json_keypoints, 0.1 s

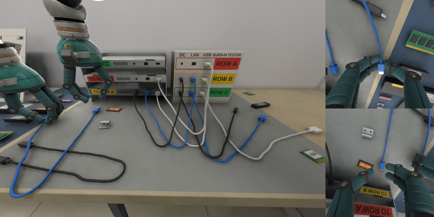R 503 211 67, 8 7 -99, -35 93 4, 26, tips 0 -22 145, 12 21 147, -12 20 147. L 456 334 17, 10 -2 -99, -21 98 -4, 9, tips 0 17 145, 12 -7 146, -12 -10 146. Base. Head 0 29. Camera 193 0 190, 88 0 -48, 0 -100 0
{"right": {"points": [493.4, 202.4, 186.1, 511.1, 189.5, 65.9, 495.0, 232.1, 67.6], "thumb": [0.0, -22.1, 145.3], "index": [11.5, 20.6, 146.6], "middle": [-11.5, 20.4, 146.7]}, "left": {"points": [443.4, 336.9, 136.7, 452.7, 348.2, 16.7, 458.8, 320.3, 18.0], "thumb": [0.0, 17.2, 144.9], "index": [11.5, -6.9, 146.2], "middle": [-11.5, -10.2, 146.4]}, "base": [0.0, 0.0, 0.000], "head": [-0.001, 0.499]}

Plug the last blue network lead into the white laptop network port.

{"right": {"points": [493.9, 202.7, 185.9, 511.5, 189.7, 65.7, 495.4, 232.4, 67.4], "thumb": [0.0, -21.9, 145.9], "index": [11.5, 20.5, 146.8], "middle": [-11.5, 21.4, 146.9]}, "left": {"points": [442.9, 337.3, 132.1, 452.9, 344.3, 12.3, 457.2, 324.8, 13.2], "thumb": [0.0, 4.9, 140.4], "index": [11.5, 2.5, 142.8], "middle": [-11.5, -0.1, 142.8]}}
